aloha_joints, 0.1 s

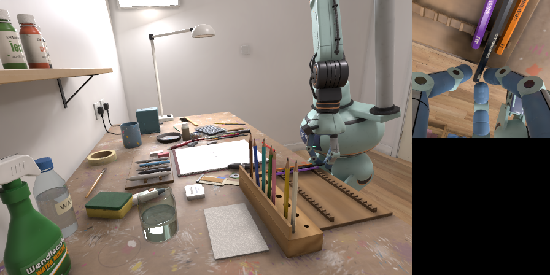R joints -53 27 121 -17 24 167, 221 347 26, 0 5 -100, -16 -99 -5, 13, tips 0 -20 147, 10 6 146, -10 6 147. Torso joints 194. Base. Camera 669 903 328, -16 -94 -30, -98 19 -7
[-0.922, 0.469, 2.108, -0.292, 0.427, 2.909, 0.09, 0.000, -0.020, 0.147, 0.010, 0.006, 0.146, -0.010, 0.006, 0.147, 0.194, 0.000, 0.000, 0.000]

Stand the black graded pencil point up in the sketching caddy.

[-0.927, 0.473, 2.100, -0.302, 0.443, 2.895, 0.09, 0.000, -0.020, 0.147, 0.010, 0.006, 0.146, -0.010, 0.006, 0.147, 0.194, 0.000, 0.000, 0.000]
